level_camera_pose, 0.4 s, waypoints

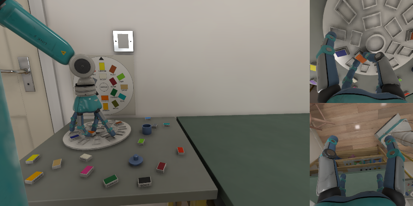R 512 -12 -248, 0 100 0, -66 0 75, 126, tips 0 -73 123, 72 0 123, 0 72 123, -72 0 123. L -216 215 442, 0 100 0, 25 0 97, 12, tips 0 13 123, 75 0 122, 0 -13 123, -84 0 119. Base. Head 49 15. Camera 243, 0 25 97, 100 0 0
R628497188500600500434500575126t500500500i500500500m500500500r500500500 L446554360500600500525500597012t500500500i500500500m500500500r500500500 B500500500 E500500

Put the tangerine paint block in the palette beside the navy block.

L446555360500600500525500597000t500491495m500513493r499500500 B500500501 E499500
